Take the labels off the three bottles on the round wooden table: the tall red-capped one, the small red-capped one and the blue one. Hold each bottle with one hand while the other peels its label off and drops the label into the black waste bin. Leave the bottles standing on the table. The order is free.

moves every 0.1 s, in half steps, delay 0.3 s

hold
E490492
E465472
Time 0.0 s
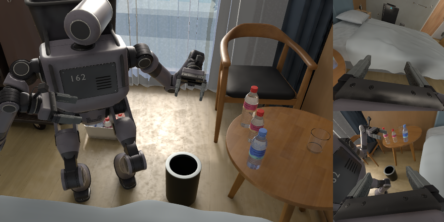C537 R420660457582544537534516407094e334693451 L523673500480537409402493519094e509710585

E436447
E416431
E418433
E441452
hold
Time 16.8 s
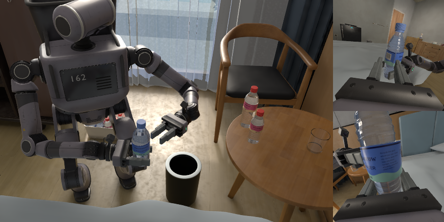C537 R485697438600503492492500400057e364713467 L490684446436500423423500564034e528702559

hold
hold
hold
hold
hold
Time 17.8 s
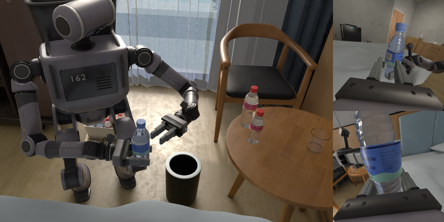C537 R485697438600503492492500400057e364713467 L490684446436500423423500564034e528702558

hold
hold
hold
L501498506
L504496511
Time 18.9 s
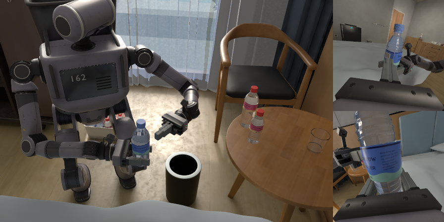C537 R485697438600503492492500400057e364713467 L491683449436500423423500564000e528701561

L502498508
hold
hold
hold
L498500496500502500534
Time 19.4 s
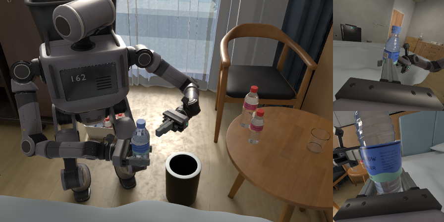C537 R485697438600503492492500400057e364713467 L491682452436500423423500564000e529700564

L495500491
L491502487499500498500
L488502482
L487502480
L487502480
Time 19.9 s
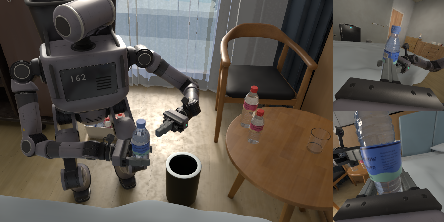C537 R485697438600503492492500400057e364713467 L490683450435500424424500565002e529701562

L490502485
L494502489
hold
L499500498
hold
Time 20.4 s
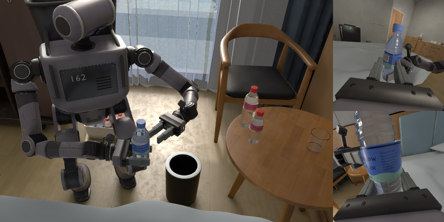C537 R485697438600503492492500400057e364713467 L487683446435500424424500565034e528702557

hold
L497500499
L496500497
L495500496
L494500494
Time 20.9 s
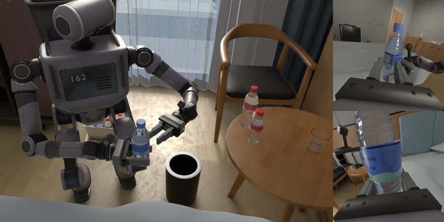C537 R485697438600503492492500400057e364713467 L487683445435500424424500565034e528702557

L494500494
L495500496
L495498496
L497498495
L498500496
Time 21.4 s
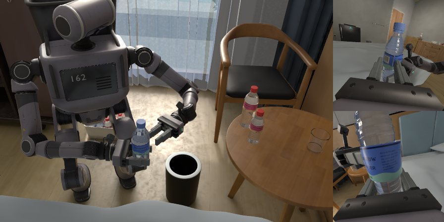C537 R485697438600503492492500400057e364713467 L486683444435500424424500565034e528702555

L496500497
L495500496
L495500496
L495500496
L495498496
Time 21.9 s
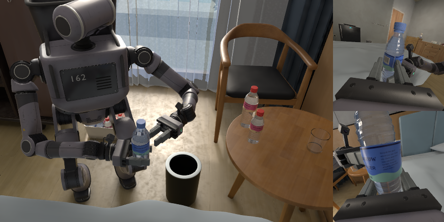C537 R485697438600503492492500400057e364713467 L485683443435500424424500565034e528702554

R500500500 L500500500
hold
hold
hold
hold
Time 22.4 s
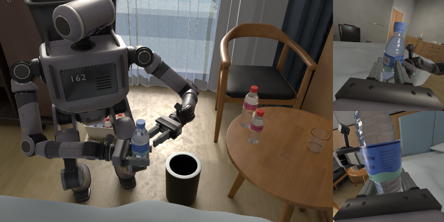C537 R485697438600503492492500400057e364713467 L484684442435500424424500565034e528702553

hold
hold
L500498500
L500498500500500500466
hold
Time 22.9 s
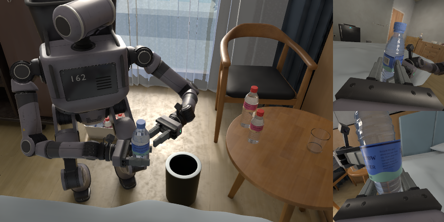C537 R485697438600503492492500400057e364713467 L484683442435500424424500565034e528702553

hold
hold
hold
hold
hold
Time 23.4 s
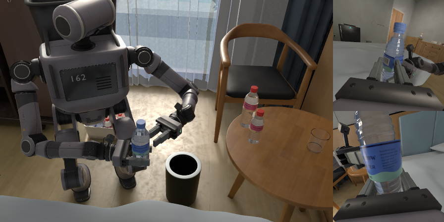C537 R485697438600503492492500400057e364713467 L484683442435500424424500565001e528702553

L501500506
L504498511
L504496511
L502496512
L503496514
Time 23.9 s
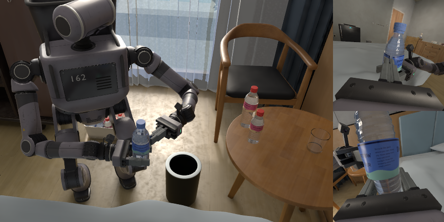C537 R485697438600503492492500400057e364713467 L485683443435500424424500565001e528702554

L503494514
L502494515
L502496515
hold
L501498502
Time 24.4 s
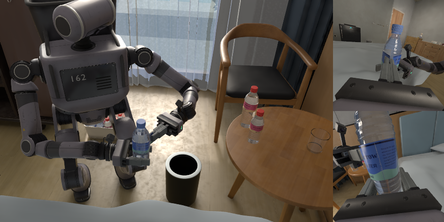C537 R485697439600503492492499400057e364713467 L486682446436501424424500564001e529700558

hold
L500500500
hold
L500498500
L502492504
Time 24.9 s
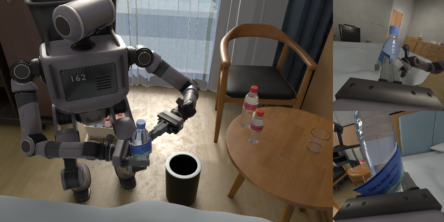C537 R485697438600503492492500400057e364713467 L486682448435500424424500565001e529700559

L504482507
L508472510
L511464512
L512460514
L509460513
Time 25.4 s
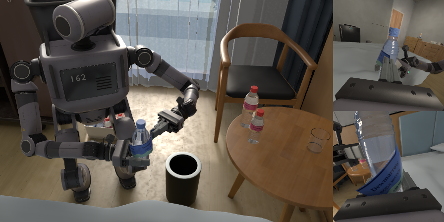C537 R485697438600503492492500400057e364713467 L486679449435500424424500565001e531698560

L508468510
L507476508
hold
hold
hold
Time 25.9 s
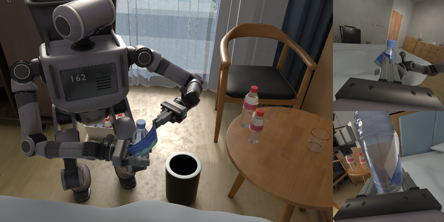C537 R485697438600503492492500400057e364713467 L489669452435500424424500565001e534693561

L500500500
hold
L503498505
L509496511
L520492523
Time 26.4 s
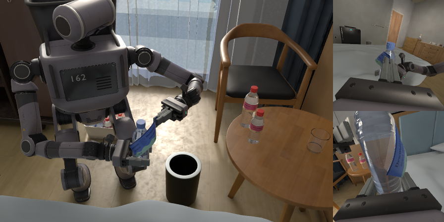C537 R485697438600503492492500400057e364713467 L489669452435500424424500565001e534693561

L532488537
L540486551502498499500
L546488563504496498500
L552490574508494498500
L557494583511490496500
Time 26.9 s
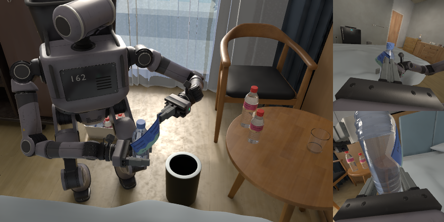C537 R485697438600503492492500400057e364713467 L496666460436501423423500564001e534690570

L558496589513488495500
L560498592513488495500
L560500592515486494500
L560502592515486494500
L553514587515486494500
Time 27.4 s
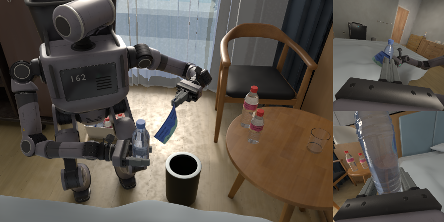C537 R485697438600503492492500400057e364713467 L511665482444511418418497556001e525692589

L543534579516486496500
L530560566516486496500
L517584555515486494500
L509598550515486494500
L505604547515488494500
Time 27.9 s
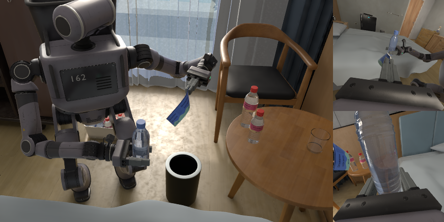C537 R485697438600503492492500400057e364713467 L523670503455524414411495546001e511697600

L505606545515488494500
L505604545516486496500
L505604545516486496500e429502525
L505604547515486494500
L505604547515486494500
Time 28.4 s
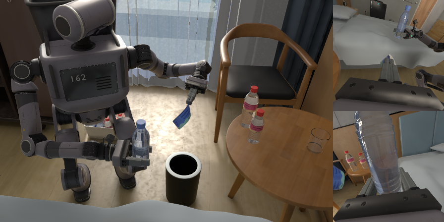C537 R485697438600503492492500400057e364713467 L526697516467537413406494533001e490702608

L505604547515486494500
L505604545515486494500
L505604547515486494500
L505604547517486493500
L505604547518486495500
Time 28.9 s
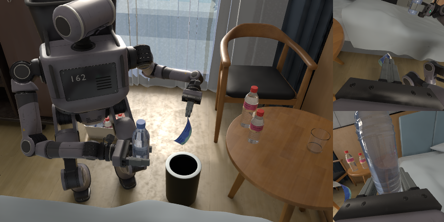C537 R485697438600503492492500400057e364713467 L527725529480550416402495520001e474703611

L505600545515486494500
L505594543513486495500
L504578537511488496500
L503554526510492497500
L502530515
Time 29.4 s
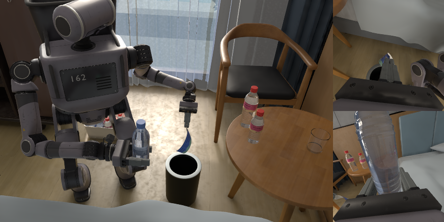C537 R485697438600503492492500400057e364713467 L528753541493562422400498507001e465705609

L501512506
hold
hold
hold
hold
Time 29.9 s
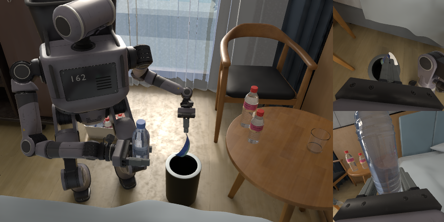C537 R485697438600503492492500400057e364713467 L528763546498567425400500502001e463706608

hold
hold
hold
hold
hold
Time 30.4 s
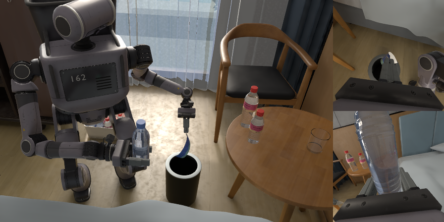C537 R485697438600503492492500400057e364713467 L528763546498567425400500502001e463706608

hold
L502510499
L504524500
L509542500
L511556499
L512568500e518528470
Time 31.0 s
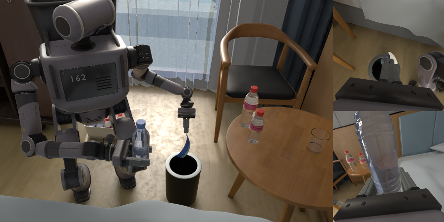C537 R485697438600503492492500400057e364713467 L529765546498567425400500503001e464707607

L513572499
L513570499
L512564500502498499500
L510548501
L504530500
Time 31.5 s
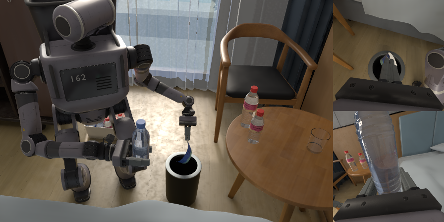C537 R485697438600503492492500400057e364713467 L532781546498566425400499503001e470714599

L503514501
L501504502500500500540
L500500500500500500540
L500498500500500500540
L500500500500500500540
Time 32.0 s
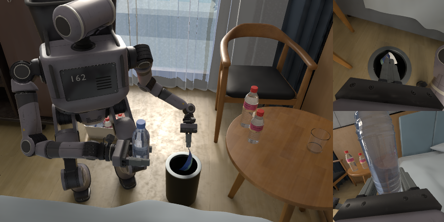C537 R485697438600503492492500400057e364713467 L533791546498567426400500502001e474716596

L500500500500500500516
hold
hold
hold
hold
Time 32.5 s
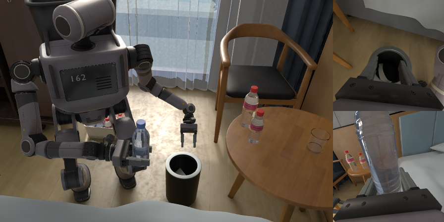C537 R485697438600503492492500400057e364713467 L533791546498567425400500502057e474716596

hold
hold
R503502501500502500500 L500486500
R507506501 L500470500
R514512501500504500500 L500450500
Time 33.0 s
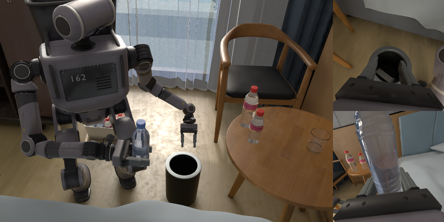C537 R485697438600503492492500400057e364713467 L533791546498567426400500502057e474716596

R522518502500506500500 L499430498e480480527
R527524503500508500500 L497412490500502500500e480476529
R531530503500508500500 L493406479498506501500e484474529
R533532502500510500500 L486406462498508501500e496478525
R535534501500510500500 L483412448498510501500e503484519
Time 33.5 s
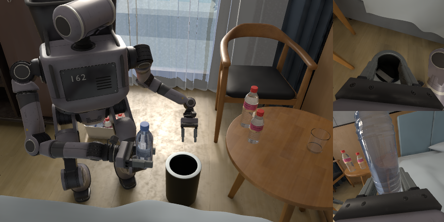C537 R490702438599503486486500401057e369714471 L533773545498567426400500503057e469711602

R536534503500510500500 L479416436498514501500e515490510
R533532502500510500500 L478420430496516502500
R527526503500508500500 L477420428496516500500
R522520502500506500500 L476420427497516499500
R516514500498504501500 L476420427498514501500
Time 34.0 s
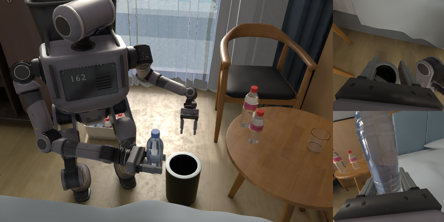C537 R499711439598503478478500402057e378715477 L529752531490566426401499513057e472707607

R512508500 L477422428498514501500
R505502502500502500500 L476422427498516501500
L477420428498516501500
L477420428498514501500
L477422428496514502500
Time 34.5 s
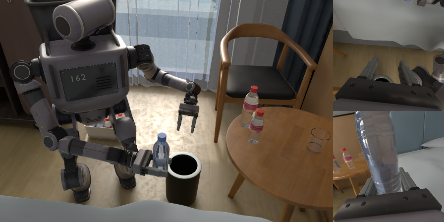C537 R503715439597503475475500403057e382714479 L522730511479565427404499527057e487707604

L477422428496516502500
L477420428498516501500
L478420430497514499500
L478422430497514499500e588466424
L478420427498516501500
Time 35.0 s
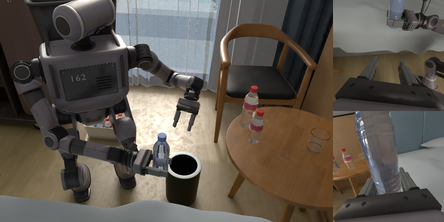C537 R503715439597503474474500403057e382715480 L516709491469564430408499540057e511705591

L479422429498516501500
L480428435496512502500
L482434442496512502500e553432439
L483438445498512501500
L484440447498510501500e522472419
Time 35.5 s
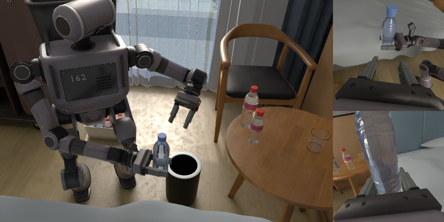C537 R503715439597503474474500403057e382715480 L510688472459563434415500552057e534690571

L483440445496510502500e504500400
L483442443496512502500e496506397
L482442446497512499500e494492403
Re497498495 L486452458497508499500
L489466472498506501500
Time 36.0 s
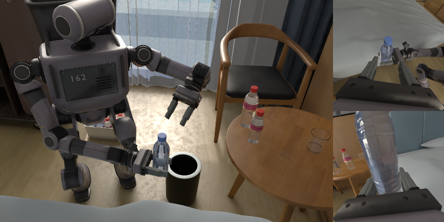C537 R503715439597503474474500403057e382715480 L506672458452562438420499561057e539683548

L494482485
hold
L500498500
hold
hold
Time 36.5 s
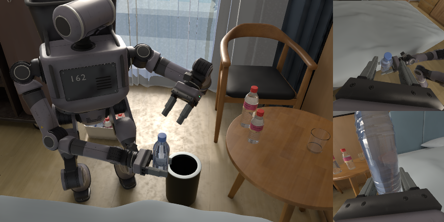C537 R503715439597503474474500403057e382715479 L503664451449561440424500565057e538680536

L498504496
L492512490
L483526482
L475536475
L472538470
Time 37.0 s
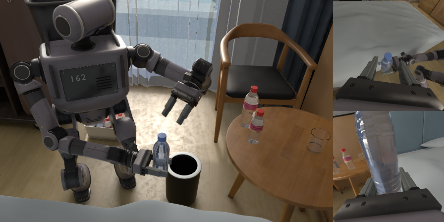C537 R503715439597503474474500403057e382715479 L503665450449561440424500564057e538681535

L475538471
L477532474
L479528478
L484520484
L491514487
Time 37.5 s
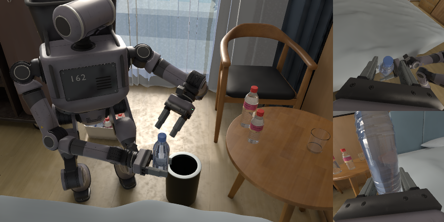C537 R503715439597503474474500403057e382715479 L496675442449561440424500565057e534686531

hold
L499502498
L500500500499500498465
hold
L500500500500500500500
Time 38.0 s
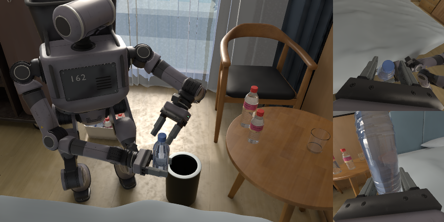C537 R503715439597503474474500403057e382715479 L494678439449561440424500565057e533687530

hold
hold
hold
L499498503500500500492
hold
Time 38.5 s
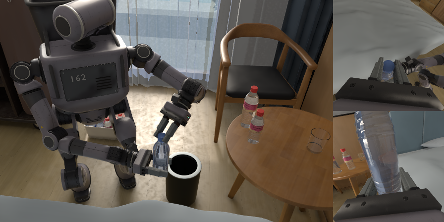C537 R503715439597503474474500403057e382715479 L494678439449561440424500565030e533687530

hold
R499500498 L500500500
hold
hold
R500500500501500502531
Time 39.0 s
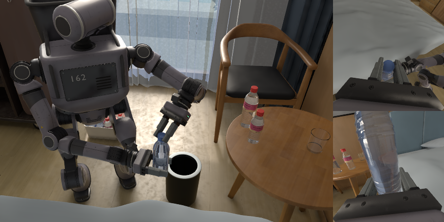C537 R503715439597503474474500403057e382715479 L494678440449561440424500565029e533687530

hold
hold
hold
hold
hold
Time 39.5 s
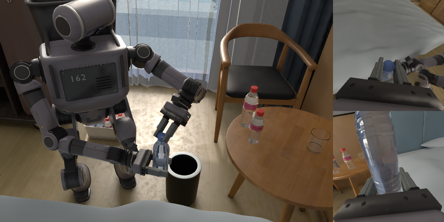C537 R502715439597503474474500403057e382715479 L494678439449561440424500564029e533687530

hold
R500502500
hold
hold
hold
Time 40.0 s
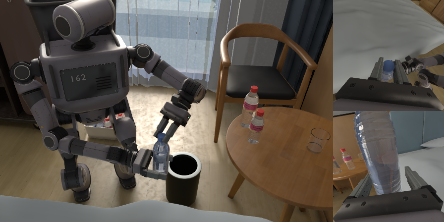C537 R503714439597504474474500403088e382715479 L494679439449562440424500565029e533687530

R492500502
R478500505
R457498510
R440496515
R428496519 L508498502500498500500
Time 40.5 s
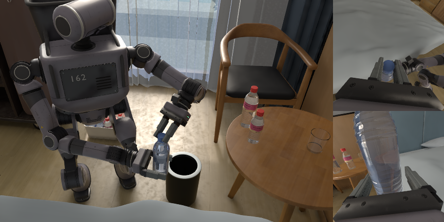C537 R500715440597504474474500403088e380716481 L494679439449562440424500565029e533687530

R427498520 L518498504500496500500
R441498517 L538500507500492500500
R458498512 L554500511498488501500
R479498507 L575502516498484501500
L588502518500482500500
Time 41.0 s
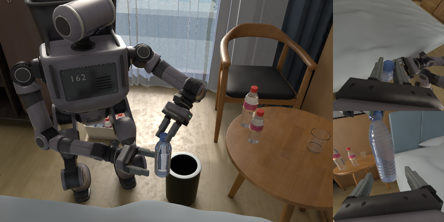C537 R483714444597504474474500403088e366724490 L498679440451562438422500562029e534687532

L597502519500480500500e513492545
L600502520500478500500e512490543
L598504521500478500500e512488542
L598502521500478500500e509488536
L600502520500478500500
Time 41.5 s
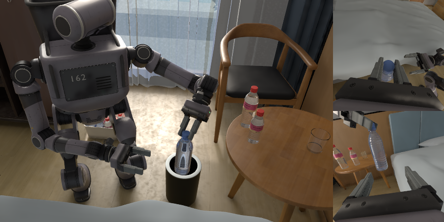C537 R480714445597504474474500403088e363725491 L524680446464561430411500546029e538685544

L601504522500478500500
L600504520500478500500
L600502520500478500500
L600502520499478498500
L599502523499478498500
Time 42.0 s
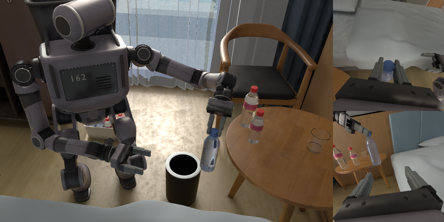C537 R480714445597504474474500403088e363725490 L549682451477561424404499529029e540681553

L601502522500478500500
L600502520500478500500
L596504520500478500500
L591506521500478500500
L578510517499482498500
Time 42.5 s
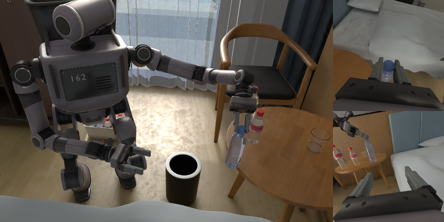C537 R480714445597504474474500403088e363725490 L576683456492561421400499509029e541678554

L562516514499486498500
L543520508500490500500
L526522506
L513518502500498500500
L505512502
